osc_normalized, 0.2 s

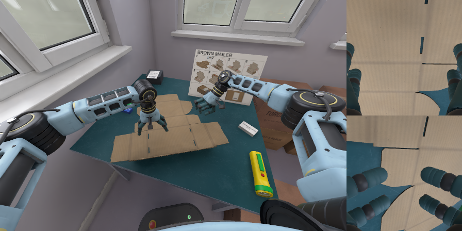R 557 -233 58, -12 51 -85, -17 83 53, 32, tips 19 -24 109, 19 24 109, -19 25 109, -19 -24 109. L 485 33 67, 0 1 -100, -1 100 1, 112, tips 19 66 131, 19 -67 131, -19 -66 131, -19 66 131. Base. Head -9 47. Camera 133 -14 532, 67 -11 -74, -16 -99 0

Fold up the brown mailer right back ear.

[-0.005, 0.009, -0.116, 0.000, 0.000, 0.000, 0.43, 0.000, 0.000, 0.000, 0.000, 0.000, 0.000, 0.000, 0.000, 0.000, 0.000, 0.000, 0.000, 0.003, 0.000, -0.157, 0.000, 0.000, 0.000, -1.00, 0.000, 0.000, 0.000, 0.000, 0.000, 0.000, 0.000, 0.000, 0.000, 0.000, 0.000, 0.000, 0.000, 0.000, 0.000, 0.000, 0.000]
